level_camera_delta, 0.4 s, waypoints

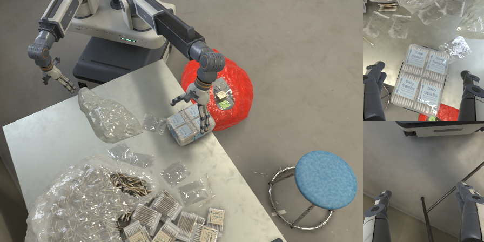R -609 1213 869, 0 100 0, 96 0 -27, 126, tips 0 -75 146, 12 74 147, -12 74 147. L 27 982 561, -31 89 -34, -70 3 71, 126, tips 0 84 141, 12 -83 142, -12 -83 142. Camera 1597, 0 88 48, 100 0 0

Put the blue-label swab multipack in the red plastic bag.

R500500500 L516505512502528498500t500500500i500500500m500500500
